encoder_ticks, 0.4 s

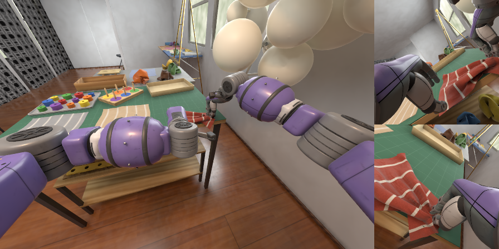R joints 116 24 -71 58 -114 60 -163, 745 -113 20, -1 4 -100, 96 29 1, 0, tips 12 41 122, 22 49 125, 5 53 125, -13 47 121. L joints 113 24 -89 110 5 -98 93, 630 35 55, 56 12 -82, -80 -18 -57, 43, tips 15 -18 124, 21 -76 125, 4 -76 125, -13 -77 122. Torso joints 246. Base. Head 0 37. Camera 219 0 362, 80 0 -60, 0 -100 0
3372,2317,1238,2707,748,2731,194,0,12,41,122,22,49,125,5,53,125,-13,47,121,3336,2321,1034,3300,2102,935,3105,43,15,-18,124,21,-76,125,4,-76,125,-13,-77,122,246,0,0,2048,2048,2471

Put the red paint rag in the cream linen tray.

3369,2318,1238,2709,742,2722,197,0,19,71,106,18,26,113,5,42,119,-13,47,121,3291,2305,928,3325,1910,876,3181,43,15,-17,124,21,-77,125,4,-76,125,-13,-78,122,247,0,0,2048,2049,2471
